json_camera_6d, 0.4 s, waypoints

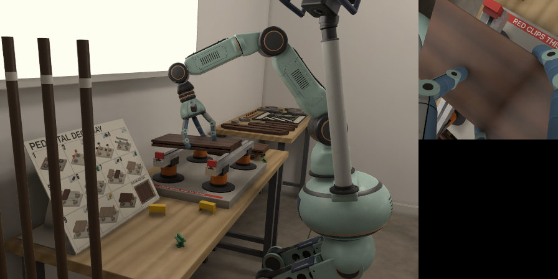R -23 0 1402, 34 94 5, -86 29 41, 115, tips 0 -41 151, 74 26 145, -73 24 146. Base. Camera 499, 5 -97 -22
{"arm": {"position": [-0.023, 0.000, 1.402], "rotation": [-0.369, 0.180, -0.912, -0.864, 0.294, 0.408], "gripper": 0.115, "thumb": [0.000, -0.041, 0.151], "index": [0.074, 0.026, 0.145], "middle": [-0.073, 0.024, 0.146]}, "base": [0.000, 0.000, 0.000]}

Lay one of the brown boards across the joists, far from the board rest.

{"arm": {"position": [-0.021, 0.017, 1.405], "rotation": [-0.368, 0.175, -0.913, -0.878, 0.258, 0.404], "gripper": 0.101, "thumb": [0.000, -0.041, 0.151], "index": [0.024, 0.014, 0.148], "middle": [-0.022, 0.013, 0.148]}, "base": [0.000, 0.000, 0.000]}
